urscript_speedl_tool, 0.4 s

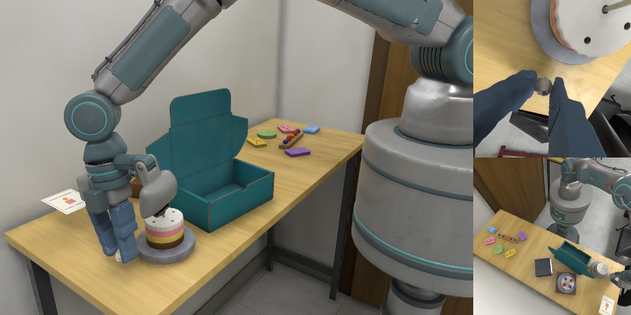R -190 393 531, 12 99 -7, 86 -14 -48, 22. Camera 434, 0 37 93, 100 -1 0

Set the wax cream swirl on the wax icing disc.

speedl(in_tool([0.000, 0.002, -0.015, 0.00, 0.00, 0.00]), a=5)
rq_move(209)
